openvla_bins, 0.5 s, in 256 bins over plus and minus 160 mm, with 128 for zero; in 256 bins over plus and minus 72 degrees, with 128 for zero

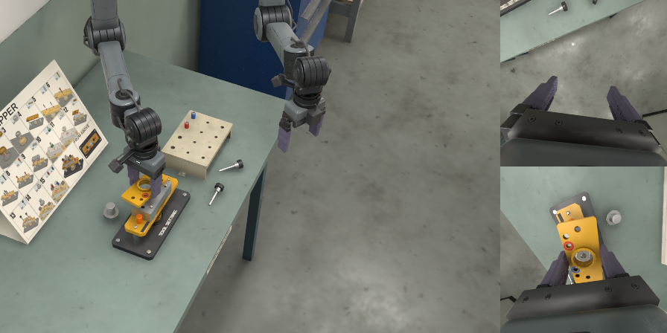R -268 49 1743, -9 70 71, -85 -43 32, 58. L 122 -73 1718, -8 69 72, 78 -40 48, 94. Base. Camera 1461, 8 -69 -72

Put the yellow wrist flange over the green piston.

136 131 148 130 116 116 129 128 128 128 128 128 128 255 128 128 128
